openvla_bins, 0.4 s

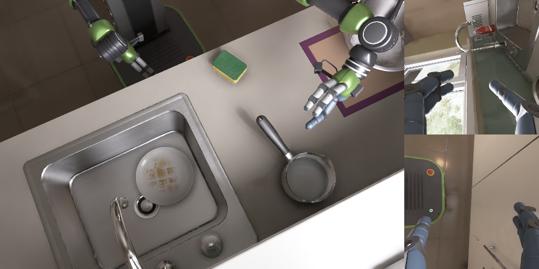R -215 -258 1297, 46 28 85, 53 68 -51, 126, tips 0 -75 146, 12 74 147, -12 74 147. L 257 -43 808, -71 68 -19, 19 44 88, 56, tips 0 37 146, 12 -36 146, -12 -36 146. Camera 1933, 0 -25 -97

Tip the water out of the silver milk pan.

128 135 156 128 128 128 255 128 128 128 128 128 128 128 128 128 128 135 155 128 128 128 113 128 128 128 128 128 128 128 128 128
